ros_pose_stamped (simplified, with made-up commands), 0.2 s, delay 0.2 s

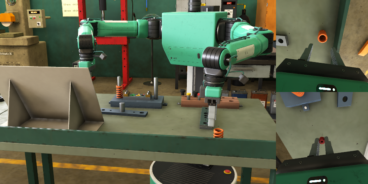R 652 -289 104, 1 1 -100, 92 39 1, 17. L 792 395 100, 0 0 -100, 97 26 0, 55. Base. Camera 1749 728 474, -80 -53 -27, -55 84 -2
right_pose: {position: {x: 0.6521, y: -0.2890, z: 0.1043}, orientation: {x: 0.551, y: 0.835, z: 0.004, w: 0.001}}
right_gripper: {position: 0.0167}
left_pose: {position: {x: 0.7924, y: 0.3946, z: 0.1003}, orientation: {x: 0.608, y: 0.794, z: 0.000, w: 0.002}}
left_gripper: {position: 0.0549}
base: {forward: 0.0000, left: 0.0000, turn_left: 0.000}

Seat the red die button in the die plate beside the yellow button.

right_pose: {position: {x: 0.6047, y: -0.2151, z: 0.1512}, orientation: {x: 0.551, y: 0.835, z: 0.004, w: -0.001}}
right_gripper: {position: 0.0002}
left_pose: {position: {x: 0.7922, y: 0.3945, z: 0.0995}, orientation: {x: 0.608, y: 0.794, z: 0.000, w: 0.003}}
